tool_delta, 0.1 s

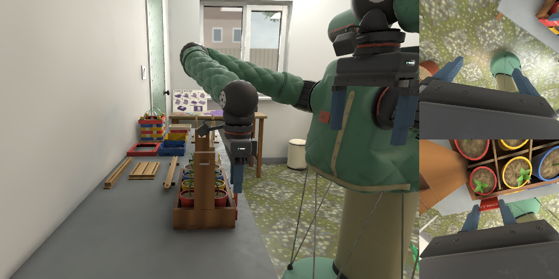R 67 251 578, 0 100 0, -5 0 100, 43. L 264 82 419, 0 100 0, -30 0 95, 110. Base. Camera 351, 0 23 97, 100 -1 0

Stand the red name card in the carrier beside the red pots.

R504499500500500500490 L500500500 B500500500
